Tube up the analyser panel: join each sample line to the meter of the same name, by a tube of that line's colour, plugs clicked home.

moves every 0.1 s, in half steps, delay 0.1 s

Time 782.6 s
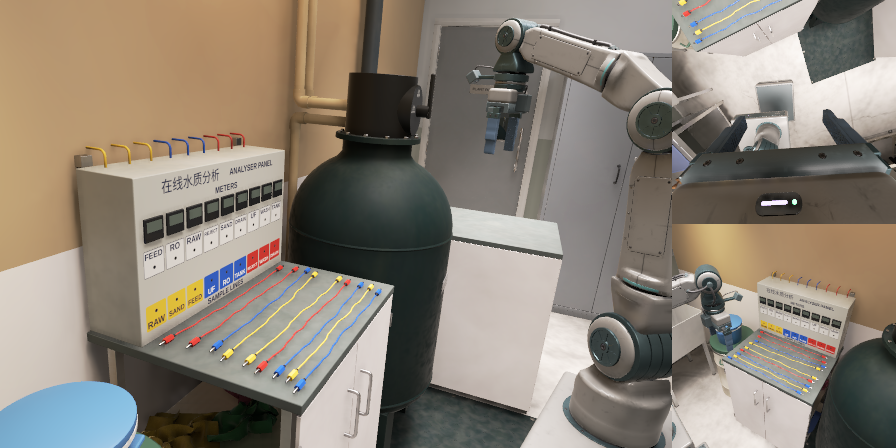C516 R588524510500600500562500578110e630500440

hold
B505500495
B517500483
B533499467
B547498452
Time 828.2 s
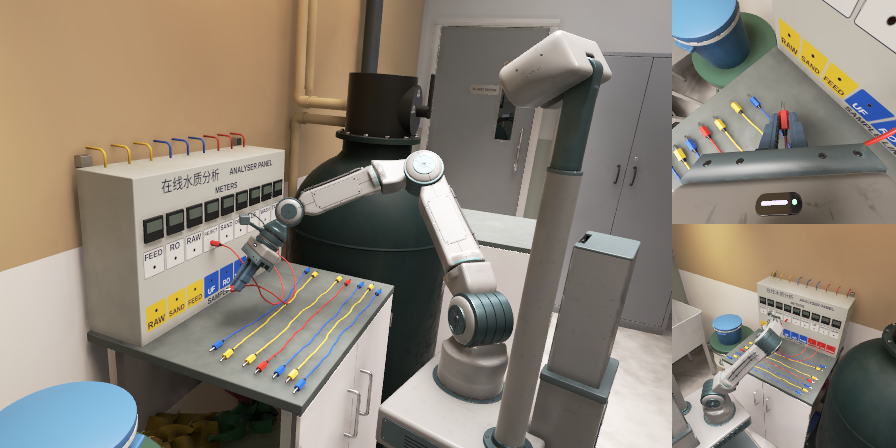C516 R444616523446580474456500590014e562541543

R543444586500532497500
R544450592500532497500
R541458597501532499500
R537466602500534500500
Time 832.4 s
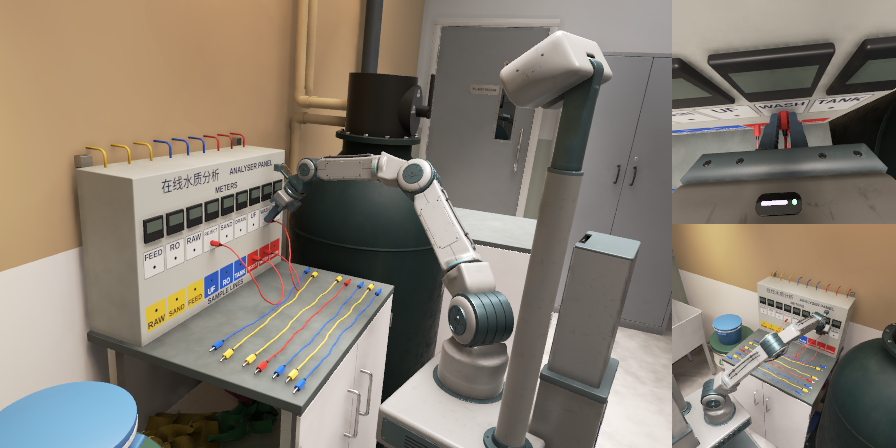C516 R448602614442578524539500592014e556550551

R501500499501500501500
R500498500
R501498501
hold
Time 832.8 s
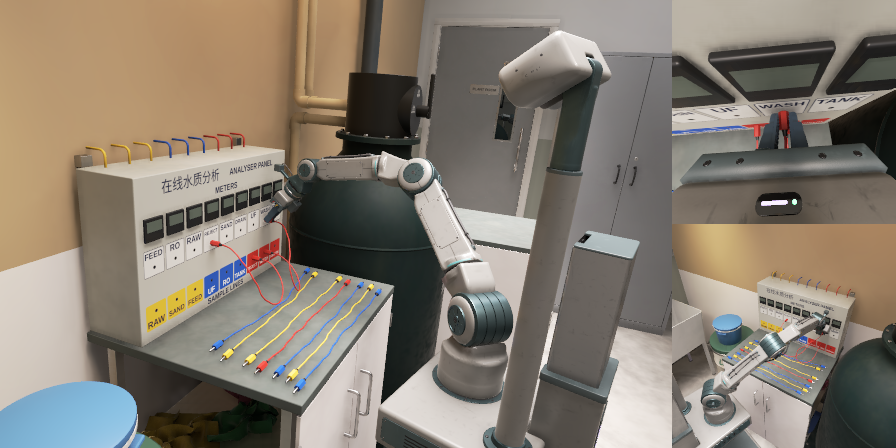C516 R448602614441577525539500592014e556550550

hold
hold
R503498500500502500511
hold
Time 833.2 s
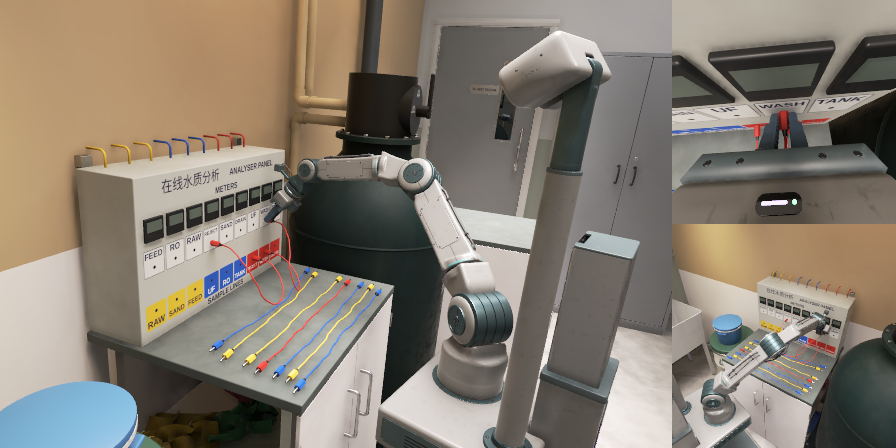C516 R448602614441577525539500592016e556550550

hold
hold
R504492496
R518476489
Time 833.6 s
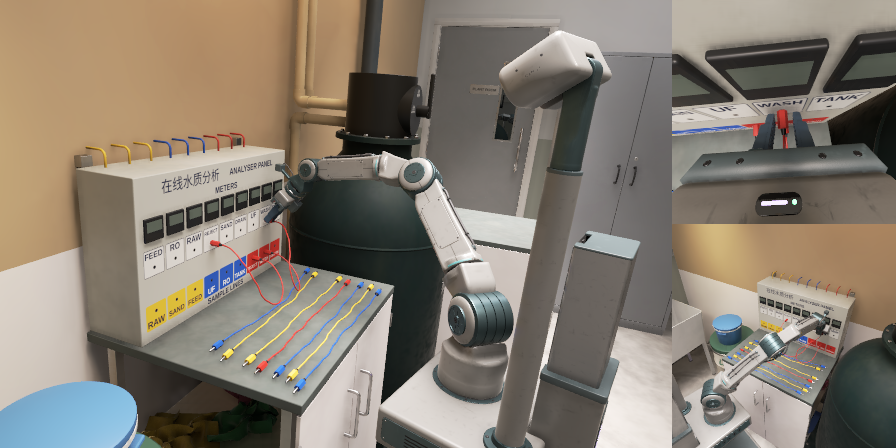C516 R449601614442577525540500592025e557549550

R539464481500504500500
R564460475500514500500e553444459
R574468473500524500500
R571484478500532500500
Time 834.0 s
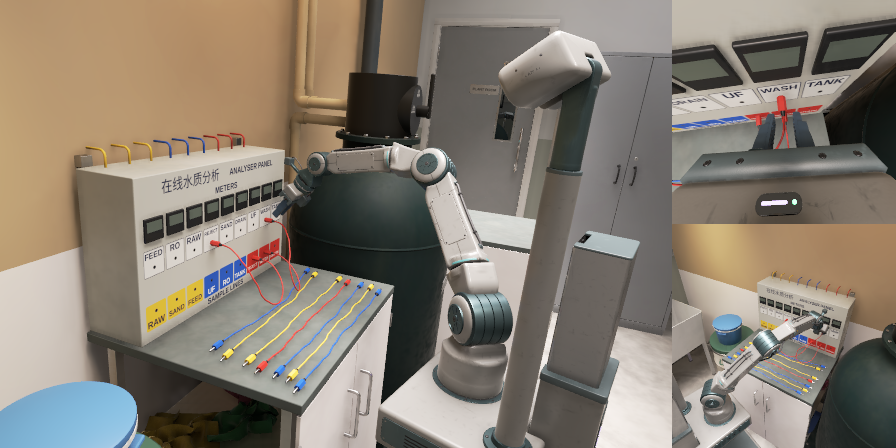C516 R458595610443577529546500589025e563542545

R559502486500536500500
R551510492500538500500
R547512497500538500500
R541514500501538499500
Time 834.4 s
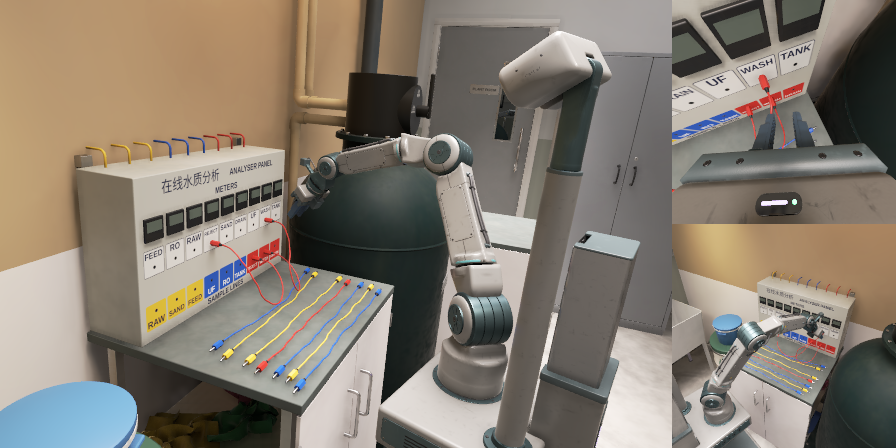C516 R471595607454577545569500572025e567530529

R537518501501538499500
R534518501500538500500
R536518503500538500500
R533522503500540500500
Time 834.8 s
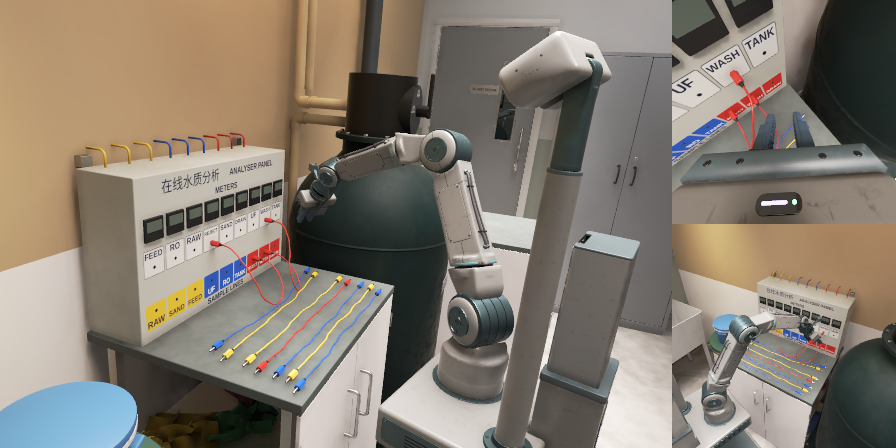C516 R478599608468577555586500551025e562527521

R529526504500540500500
R527528506500538500500
R526532507500538500500
R524536506501538499500
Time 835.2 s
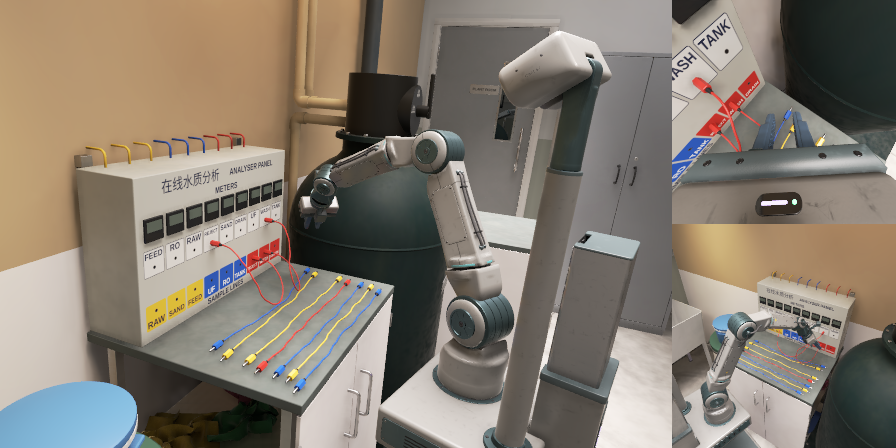C516 R484605609484577562597500525025e556528518

R519544506501538499500
R516550509500538500500
R508560512500538500500
R501572517500538500500e443542532
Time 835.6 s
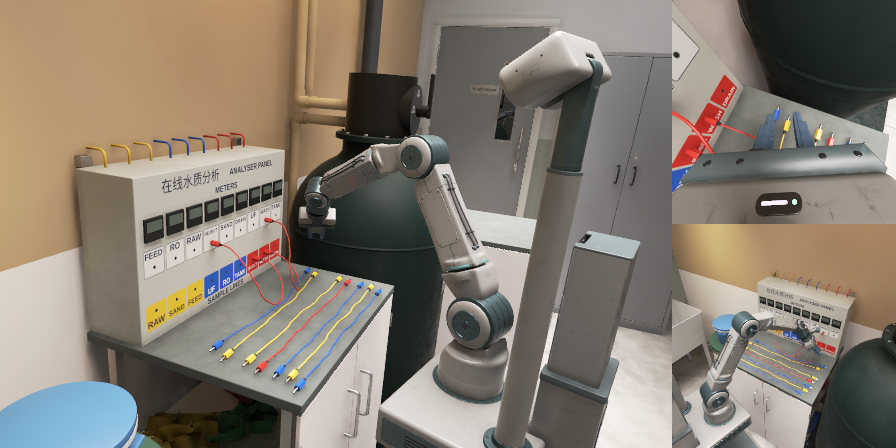C516 R487615611502576564600500498025e547533521

R491584519500534500500e438554538
R481590521500528500500e435562538
R477580517500522500500e442560531
R478560512500514500500e457546523
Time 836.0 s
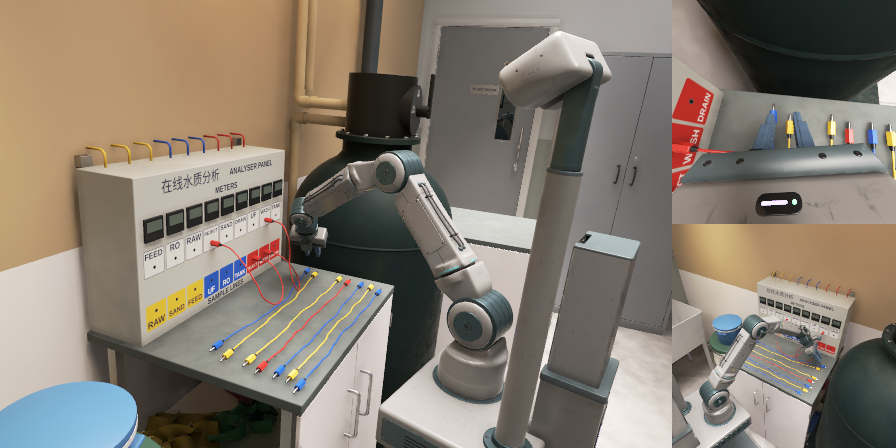C516 R484633615515577562597500476025e534545528

R486536509e475530515
R493518505501502501500e488514508
R497508503
hold
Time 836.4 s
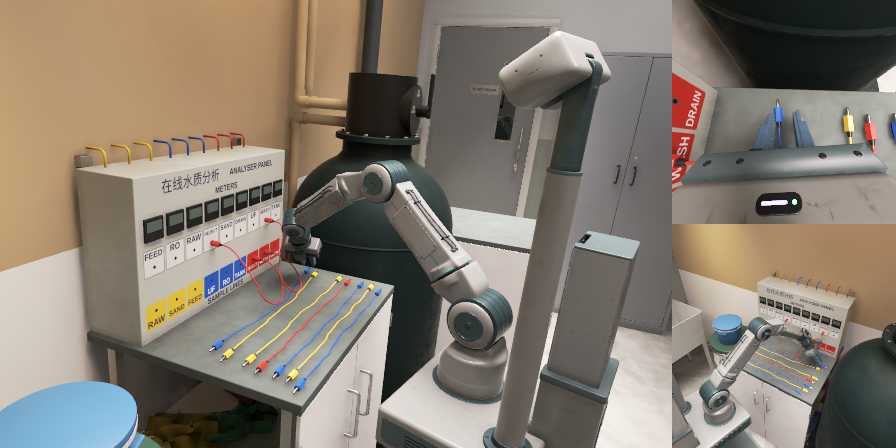C516 R482638616517576562596500473025e531549530

hold
hold
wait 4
R495514506
R489528515499500499500
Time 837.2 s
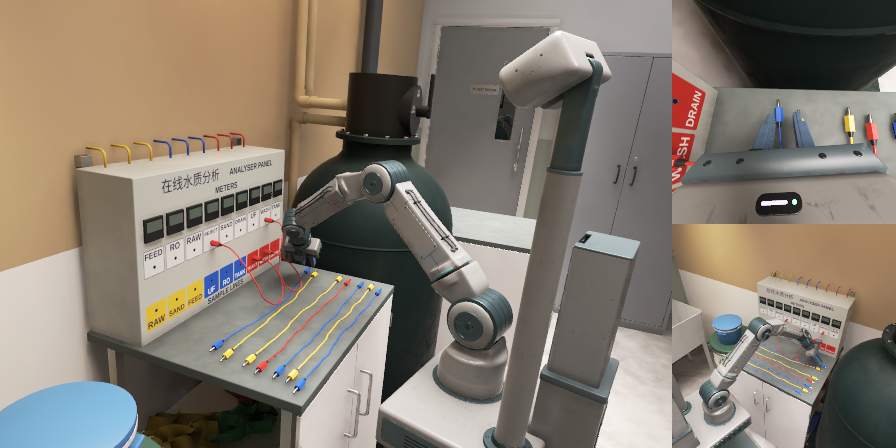C516 R482639616517576562596500474025e530549531

R491534519
R496528516
R500522511
R502518510
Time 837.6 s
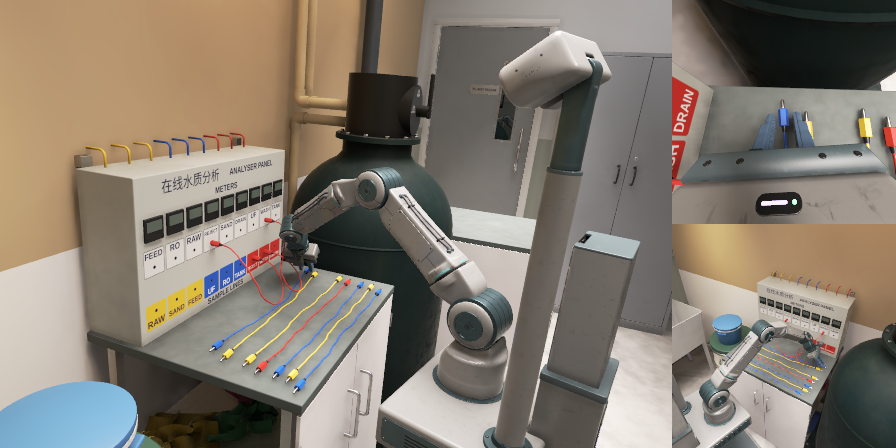C516 R480645619517577562596499473025e528554534

R502512507
R500504503
hold
R499500499500500500475
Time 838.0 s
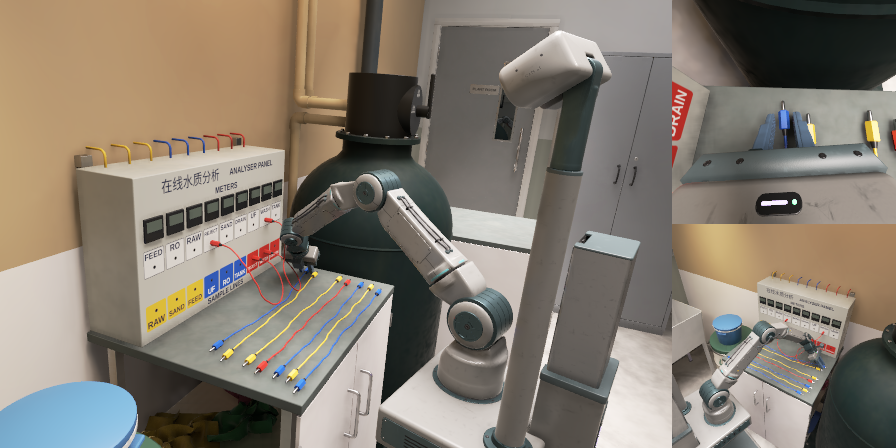C516 R481647620517577562596500473025e527555535

hold
hold
hold
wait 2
R508480497
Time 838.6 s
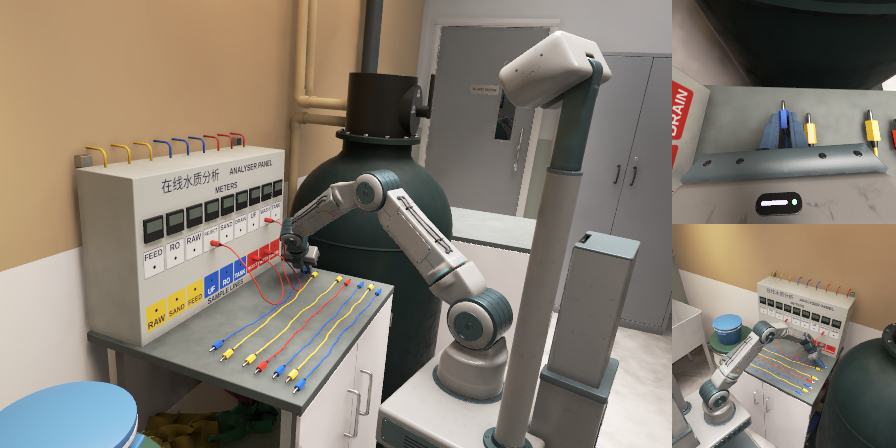C516 R480647620517577562596500473014e527555534

R519460491500496500500
R539444476500486500500
R552446461500476500500
R557452452500468500500
